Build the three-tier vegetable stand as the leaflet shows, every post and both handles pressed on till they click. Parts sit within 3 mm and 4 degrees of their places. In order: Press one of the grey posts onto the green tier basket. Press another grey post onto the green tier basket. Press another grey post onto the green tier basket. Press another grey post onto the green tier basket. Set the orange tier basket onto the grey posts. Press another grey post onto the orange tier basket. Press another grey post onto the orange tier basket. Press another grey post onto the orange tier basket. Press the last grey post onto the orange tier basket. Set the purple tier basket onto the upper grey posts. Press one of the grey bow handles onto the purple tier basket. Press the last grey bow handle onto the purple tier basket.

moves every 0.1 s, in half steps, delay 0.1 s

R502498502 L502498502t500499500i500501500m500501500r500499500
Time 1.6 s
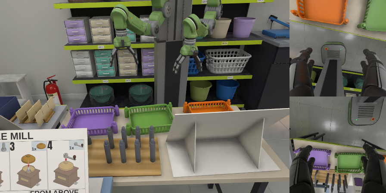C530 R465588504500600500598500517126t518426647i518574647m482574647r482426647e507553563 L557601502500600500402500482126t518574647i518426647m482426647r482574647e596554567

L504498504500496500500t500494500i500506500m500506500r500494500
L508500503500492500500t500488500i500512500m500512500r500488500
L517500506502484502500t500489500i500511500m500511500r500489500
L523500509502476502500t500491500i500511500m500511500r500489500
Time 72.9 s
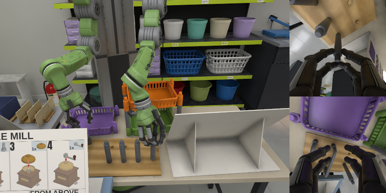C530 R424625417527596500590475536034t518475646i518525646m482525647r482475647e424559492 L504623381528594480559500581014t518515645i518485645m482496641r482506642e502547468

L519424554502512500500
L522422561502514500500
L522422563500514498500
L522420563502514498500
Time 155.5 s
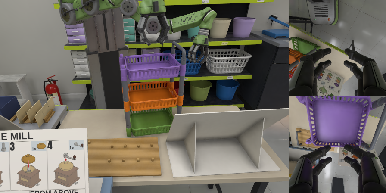C530 R502542430504600495597498524033t518475646i518525647m482525647r482476646e442510475 L575593521481596480590525537033t518525647i518475646m482475647r482525647e510543540

R423544444500492502500 L506492517
R427550446500494502500
R429554449500494502500
R431554449500494502500
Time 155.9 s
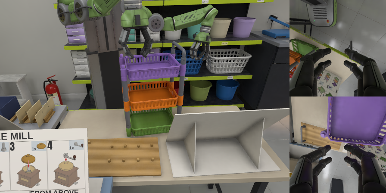C530 R486552418503600496596499529033t518475646i518525647m482525647r482476646e434516472 L577591525481596481590525537033t518525647i518475646m482475647r482525647e513541541

R438550456500494502500
R448542463500496502500
R462528474
R477516486498498500500
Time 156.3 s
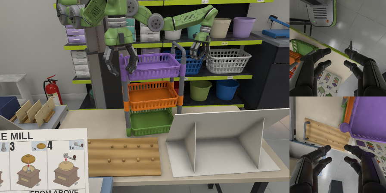C530 R473563408502600496594499533033t518475646i518525647m482525647r482476646e428523469 L577591525481596481590525537033t518525647i518475646m482475647r482525647e513541541

R488506495
hold
R498500502500500502500
hold
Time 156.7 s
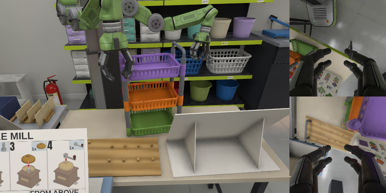C530 R470565405502600496594500534033t518475646i518525647m482525647r482476646e427525469 L577591525481596481590525537033t518525647i518475646m482475647r482525647e513541541

R498498502500500500500
R498498502
hold
L496498502
hold
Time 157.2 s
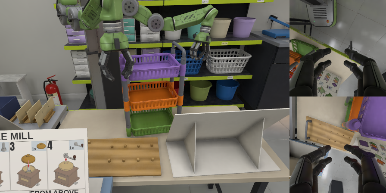C530 R470565406501600496594500534033t518475646i518525647m482525647r482476646e427524469 L577591525481596481590525537033t518525647i518475646m482475647r482525647e513541541

L496498502
hold
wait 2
B499498496
B496494484
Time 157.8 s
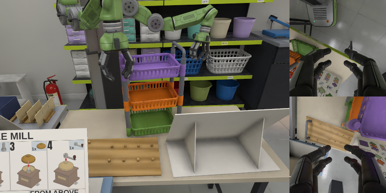C530 R470565406501600496594500534033t518475646i518525647m482525647r482476646e427524469 L577591525481596481590525537033t518525647i518475646m482475647r482525647e512541541

B490488467
B486482452
B483478441
B481477436
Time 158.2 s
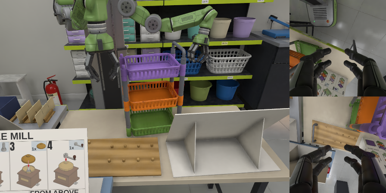C530 R453565405500600496597501525033t518475646i518525647m482525647r482476646e415524472 L570592515479596483593525528033t518525647i518475646m482475647r482525647e506541536

B480477436
B482479442
B486483452
B491488467
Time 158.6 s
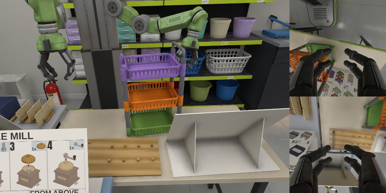C530 R413565410501600496600500507033t518475646i518525647m482525647r482476646e390524483 L549591495477596487596524510033t518525647i518475646m482475647r482525647e492541528

B496494484
hold
hold
hold
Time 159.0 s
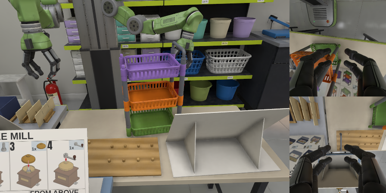C530 R401565413500600496600500500033t518475646i518525647m482525647r482476646e382524487 L542591490476596488597524504033t518525647i518475646m482475647r482525647e487541526

hold
hold
L495496505500500500500
hold
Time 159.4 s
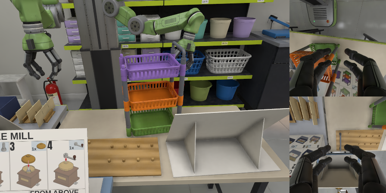C530 R402565413500600496600500500033t518475646i518525647m482525647r482476646e383524487 L543592490476596488597525504033t518525647i518475646m482475647r482525647e487541526

L500498500
hold
hold
R499502502 L499504502
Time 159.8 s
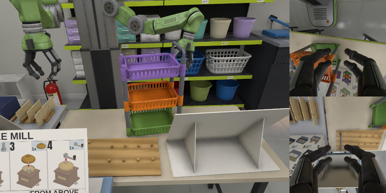C530 R402565413500600496600500500033t518475646i518525647m482525647r482476646e383524487 L543591490476596489597525504033t518525647i518475646m482475647r482525647e487541526

R497512503e500514500 L497512505e500514500
R497524503e500526498 L497522503e500526500
R497536503e500536500 L498534500e500536500
R499544502e500542500 L498544500e500542500
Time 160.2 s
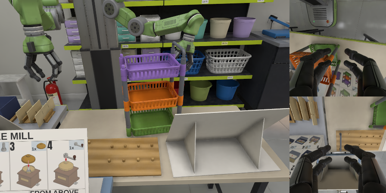C530 R402568413500600496600500500033t518475646i518525647m482525647r482476646e383527487 L543595490475596489597525504033t518525647i518475646m482475647r482525647e487544526

R499550502e500548500 L499550502e500548500
R499546502e500546498 L499546502e500548500
R499544502e500544498 L499542502e500546500
R499542502e500544498 L497542503e500544500
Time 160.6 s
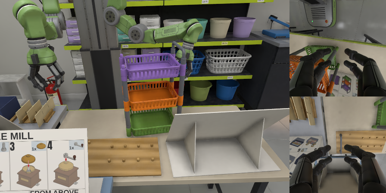C530 R402579413500600496600500500033t518475646i518525647m482525647r482476646e383537487 L543605490476596489597525504033t518525647i518475646m482475647r482525647e487554526

R499540502e500544498 L496540501e500542500
R499540502e500542498 L498540500e502542500
R499542502e500542498 L498540500e502542500
R498542500e500542498 L499540502e500542500
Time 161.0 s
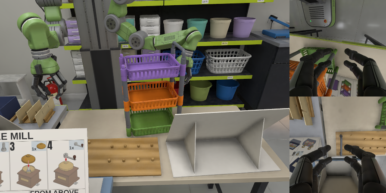C530 R402588413500600496600500500033t518475646i518525647m482525647r482476646e383547487 L543615490476596489597525504033t518525647i518475646m482475647r482525647e487563526

R498540500e500540498 L499540502e500542500
R497538503e500540500 L499540502e500542500
R497540503e500542500 L498540500e500542500
R499540502e500542498 L498540500e500542500
